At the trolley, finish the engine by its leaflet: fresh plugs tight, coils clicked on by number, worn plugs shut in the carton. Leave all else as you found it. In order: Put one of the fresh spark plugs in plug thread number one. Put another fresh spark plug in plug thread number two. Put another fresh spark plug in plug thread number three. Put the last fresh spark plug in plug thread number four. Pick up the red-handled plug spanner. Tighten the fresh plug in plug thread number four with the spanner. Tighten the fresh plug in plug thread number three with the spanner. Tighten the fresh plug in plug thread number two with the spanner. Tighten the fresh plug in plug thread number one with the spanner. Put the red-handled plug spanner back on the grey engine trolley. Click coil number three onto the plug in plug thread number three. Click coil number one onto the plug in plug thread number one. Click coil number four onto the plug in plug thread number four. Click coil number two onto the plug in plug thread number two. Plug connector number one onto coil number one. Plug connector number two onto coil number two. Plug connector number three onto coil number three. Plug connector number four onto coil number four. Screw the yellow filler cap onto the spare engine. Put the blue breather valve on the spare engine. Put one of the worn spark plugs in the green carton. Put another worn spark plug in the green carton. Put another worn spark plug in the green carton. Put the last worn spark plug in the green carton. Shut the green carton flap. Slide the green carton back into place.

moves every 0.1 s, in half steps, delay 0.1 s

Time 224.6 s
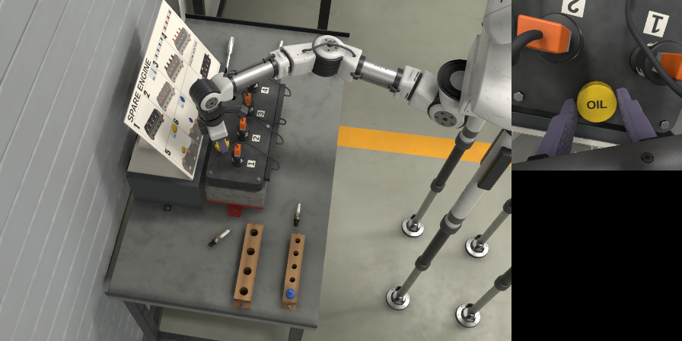C561 R474875483515599498529494404042e546826524

R500500500500500500497
hold
R500500500500500500497
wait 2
R500500500504544500500e502492504
R500500500511586499500
R500500500515606499500
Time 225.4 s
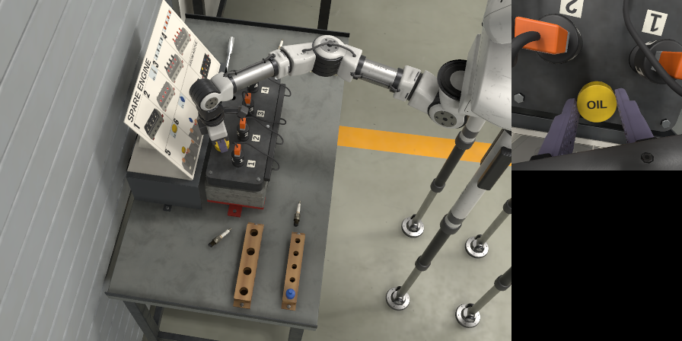C561 R474875483515599497510495401041e546825525

R500500500517606498500e502492499
R500500500516608496500
R500500500516608496500e500486496
R500500500516608496500
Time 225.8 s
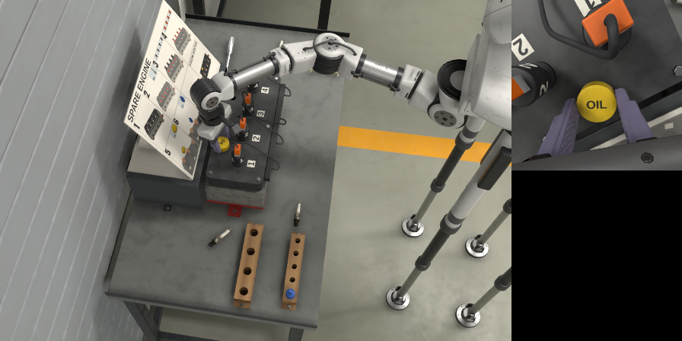C561 R474876483514599496446505416041e546824525

R501498502518608495500
R501498502516608496500e501490497
R500498500515608494500
R502498499515608494500
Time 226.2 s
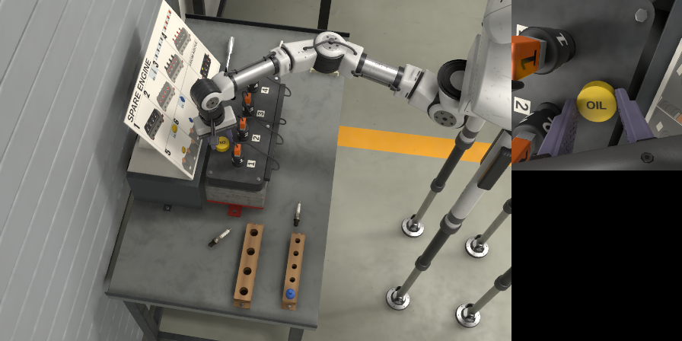C561 R473876483514599497403513478041e546823525

R502498499515606494500e502488495
R503498501514606497500
R503498501514608497500
R503500501514608497500e499490498
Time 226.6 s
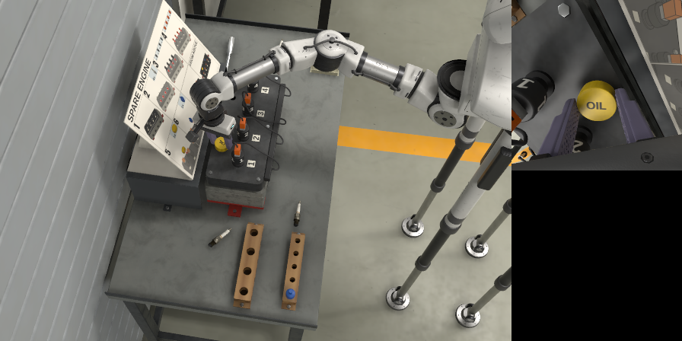C561 R473876483514599497415513552041e546821525

R502500499514608497500
R502500499514608497500
R502500499516608496500e503488496
R503500501516606496500
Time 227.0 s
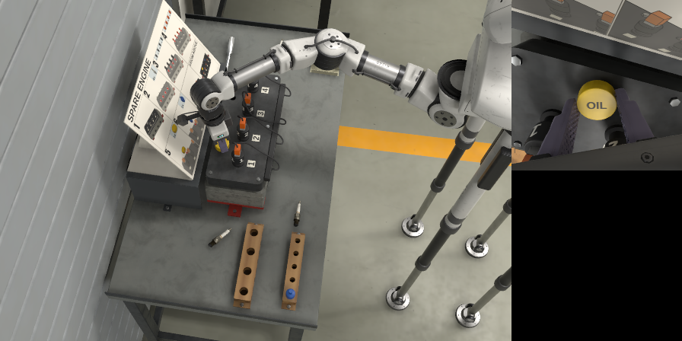C561 R473876483514599496485506599041e547819525

R503500501516606496500
R502500499514608497500e501488497
R502500499516608496500
R502500499516608496500
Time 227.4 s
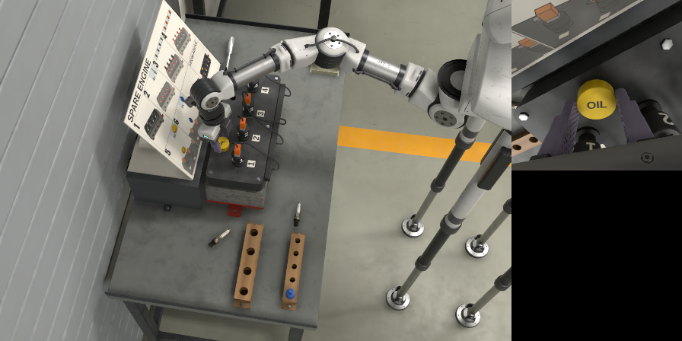C561 R474876483514599496550496587041e547817525

R502500499516608496500e501484493
R500500500516608496500
R503500501515606494500
R503500501515606494500e499486489
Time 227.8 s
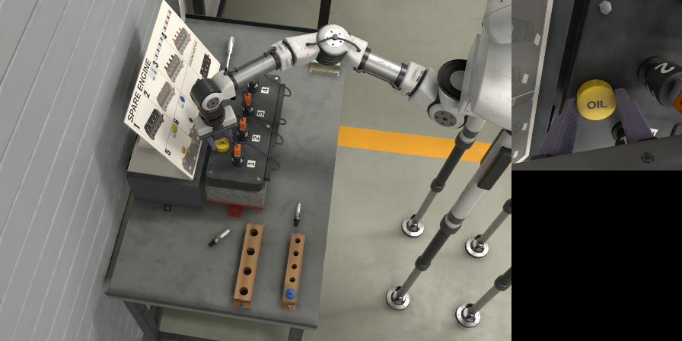C561 R473876483513599497596488527041e547814524

R503500501515608494500
R502500499515608494500
R502500499514600497500e501488493
R503500501508566498500
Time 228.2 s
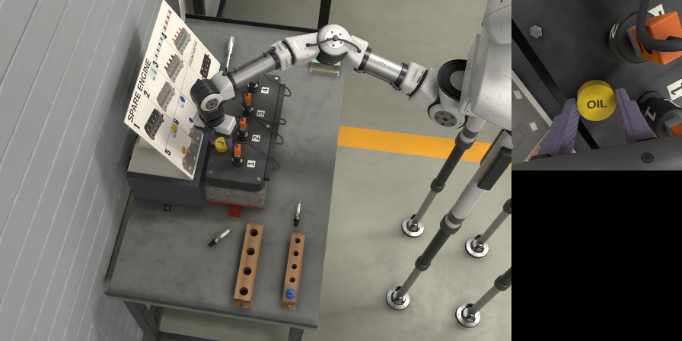C561 R473876483514599498587486452041e547812522

hold
R503500501502504499500
hold
R503500501500500500513
